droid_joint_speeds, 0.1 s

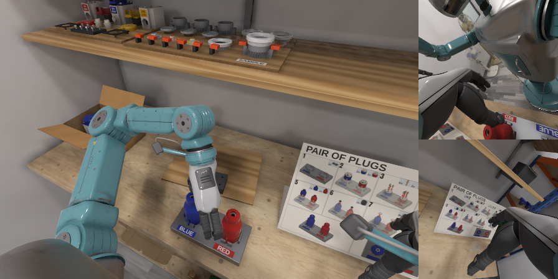R joints 115 21 -51 100 70 -114 66, 491 -75 342, 9 12 -99, 99 6 10, 96, tips 15 -12 123, 21 106 124, 4 106 125. L joints 131 63 -88 121 142 -79 -40, 324 176 232, 1 0 -100, 25 97 0, 71, tips 15 -4 124, 21 -89 125, 4 -90 125. Torso joints 246. Base. Camera 202 -31 668, 42 64 -65, 84 -55 0

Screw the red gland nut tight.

[0.00, 0.00, 0.00, 0.00, 0.00, 0.00, 0.00, 0.00, 0.000, 0.000, 0.000, 0.000, 0.000, 0.000, 0.000, 0.000, 0.000, 0.00, 0.08, 0.03, 0.15, 0.00, 0.04, 0.06, 0.26, 0.000, 0.000, 0.000, 0.000, 0.000, 0.000, 0.000, 0.000, 0.000, 0.000, 0.000, 0.000, 0.00]
